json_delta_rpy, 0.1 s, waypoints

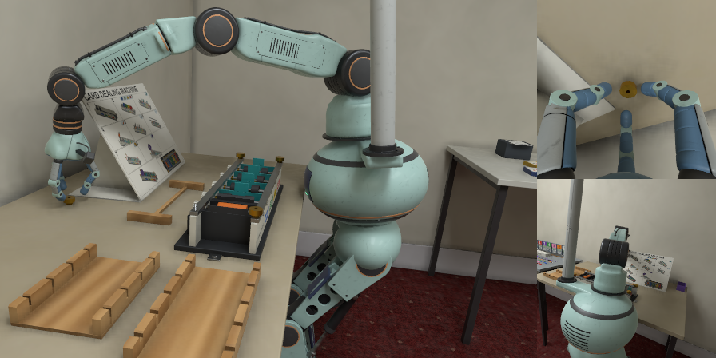R 626 262 36, 11 -11 -99, 87 49 4, 46, tips 0 -31 146, 27 15 147, -27 15 147. Base. Camera 61 1135 368, 9 -96 -28, -99 -12 7

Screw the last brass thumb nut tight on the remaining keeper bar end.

{"arm": {"position": {"x": 0.5, "y": 0.9, "z": -14.0}, "rotation": {"roll": 0.1, "pitch": -0.2, "yaw": -0.5}, "thumb": {"thumb_x": 0.0, "thumb_y": -0.1, "thumb_z": 0.0}, "index": {"index_x": 0.6, "index_y": -0.2, "index_z": -0.2}, "middle": {"middle_x": -0.1, "middle_y": 0.0, "middle_z": -0.1}}, "base": {"forward": -0.1, "left": 0.4, "turn_left": 0.0}}
